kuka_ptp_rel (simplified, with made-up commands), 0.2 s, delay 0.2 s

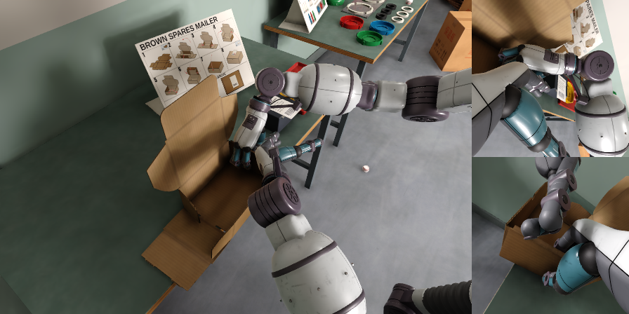R joints 47 27 -40 85 74 -76 -59, 654 -64 812, -1 3 -100, 1 100 3, 6, tips 21 46 153, 30 72 154, 6 73 153. L joints 13 15 -19 117 60 -56 66, 526 -85 961, -15 -99 -7, -87 10 48, 119, tips 21 14 152, 30 -128 154, 6 -130 154. Torso joints 540. Base. Camera 296 481 1540, 41 -54 -74, -80 -60 0

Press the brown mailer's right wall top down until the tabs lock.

R: PTP_REL {A1 0.04, A2 -0.04, A3 0.00, A4 -0.10, A5 0.02, A6 -0.01, A7 -0.05}
R: GRIP(0.0)
L: PTP_REL {A1 0.50, A2 -0.25, A3 -0.38, A4 -3.35, A5 1.45, A6 1.53, A7 -2.85}
